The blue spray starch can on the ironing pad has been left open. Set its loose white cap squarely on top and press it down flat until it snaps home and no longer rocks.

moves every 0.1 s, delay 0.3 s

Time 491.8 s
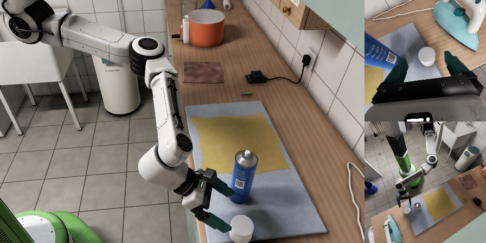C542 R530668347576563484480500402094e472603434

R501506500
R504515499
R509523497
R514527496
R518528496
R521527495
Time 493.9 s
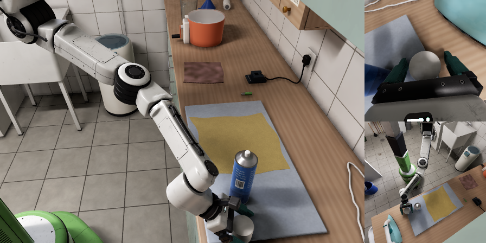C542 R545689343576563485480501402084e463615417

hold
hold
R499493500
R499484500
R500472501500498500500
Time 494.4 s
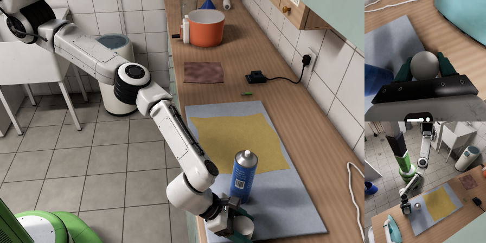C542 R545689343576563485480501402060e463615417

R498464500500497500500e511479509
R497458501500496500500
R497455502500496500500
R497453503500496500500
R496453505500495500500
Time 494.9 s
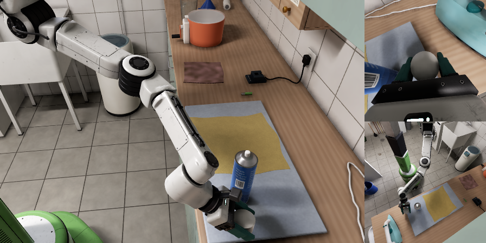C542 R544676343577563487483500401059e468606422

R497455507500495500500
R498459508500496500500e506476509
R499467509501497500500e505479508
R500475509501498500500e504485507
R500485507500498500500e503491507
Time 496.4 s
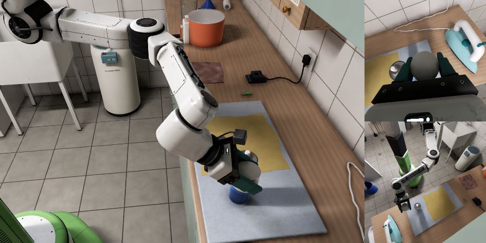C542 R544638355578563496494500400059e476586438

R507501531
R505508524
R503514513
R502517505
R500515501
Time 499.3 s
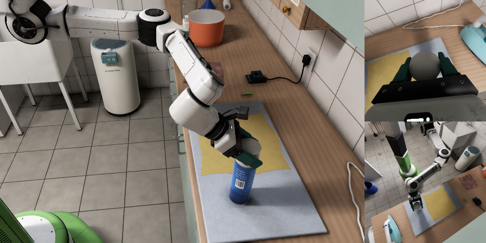C542 R548644375577564495494500400065e477590455

R500498501
hold
hold
R500498499
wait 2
R500500500
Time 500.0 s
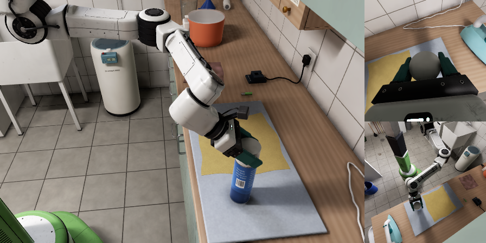C542 R548644375577563496494500400065e477589455

hold
hold
hold
R499500500500500500529
hold
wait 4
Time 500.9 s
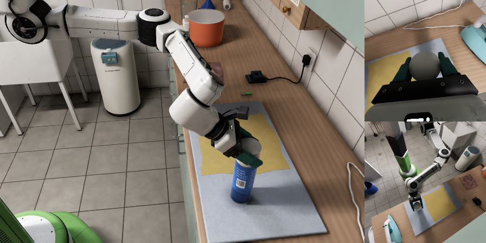C542 R548644375578563496494500400070e477589455

hold
R500499500
R499499500
R492492501
R482484502
R473476502
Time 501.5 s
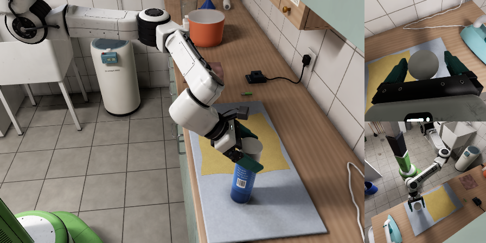C542 R548644375578563496494500400094e477589455

R466472502
R464471502
R466472502
R472477502
R479482501
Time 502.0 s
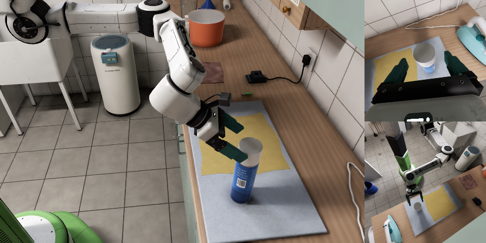C542 R534631376578563495494500400094e477582460

R487489500
hold
hold
hold
R500500500
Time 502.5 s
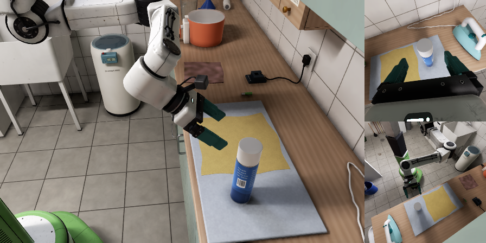C542 R524623376578563496494500400094e477577462

hold
hold
hold
hold
hold
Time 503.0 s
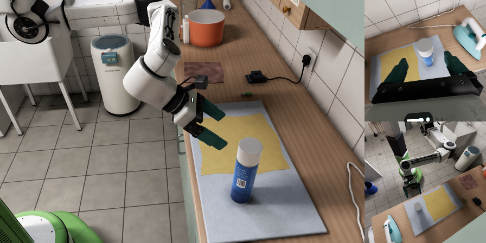C542 R524624376578563496494500400094e477577462

hold
hold
hold
hold
hold
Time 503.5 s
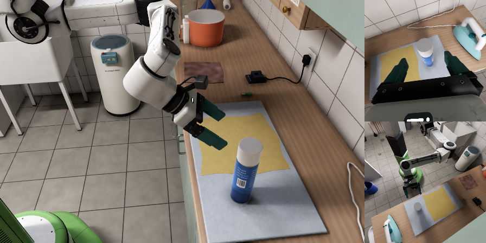C542 R524624376578563496494500400094e477577462

done
